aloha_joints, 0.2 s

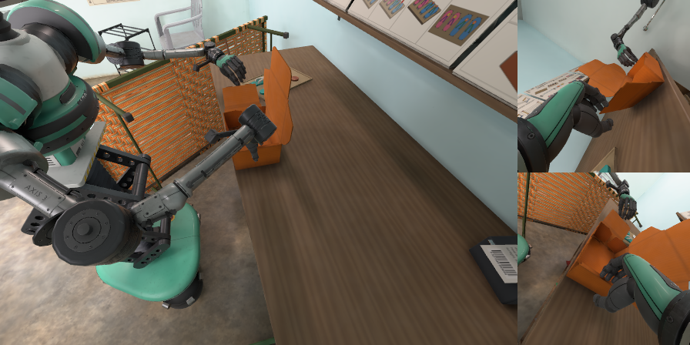R joints 68 43 -58 86 99 -70 -58, 543 -114 896, 8 9 -99, 3 100 9, 38, tips 15 20 124, 21 73 125, 4 73 125, -12 73 121, -27 75 109. L joints 31 56 -22 74 144 -66 -109, 555 301 903, 49 -57 -66, -8 72 -69, 26, tips 15 -26 124, 21 -67 125, 4 -67 125, -12 -68 122, -28 -70 109. Torso joints 232. Base. Camera 476 -617 1369, 10 66 -75, 98 -20 -4
[0.535, 0.983, -0.377, 1.294, 2.507, -1.146, -1.908, 0.27, 0.015, -0.026, 0.124, 0.021, -0.067, 0.125, 0.004, -0.067, 0.125, -0.012, -0.068, 0.122, -0.028, -0.070, 0.109, 1.181, 0.745, -1.008, 1.494, 1.735, -1.224, -1.012, 0.40, 0.015, 0.020, 0.124, 0.021, 0.073, 0.125, 0.004, 0.073, 0.125, -0.012, 0.073, 0.121, -0.027, 0.075, 0.109, 0.232, 0.000, 0.000, 0.000]

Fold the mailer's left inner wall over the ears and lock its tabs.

[0.562, 0.846, -0.292, 1.111, 2.489, -1.339, -1.768, 0.27, 0.014, -0.026, 0.124, 0.021, -0.067, 0.125, 0.005, -0.067, 0.125, -0.012, -0.068, 0.122, -0.028, -0.070, 0.109, 1.179, 0.739, -1.021, 1.482, 1.720, -1.226, -1.014, 0.39, 0.015, 0.020, 0.124, 0.021, 0.072, 0.125, 0.004, 0.074, 0.125, -0.012, 0.073, 0.121, -0.028, 0.076, 0.109, 0.231, 0.000, 0.000, 0.000]
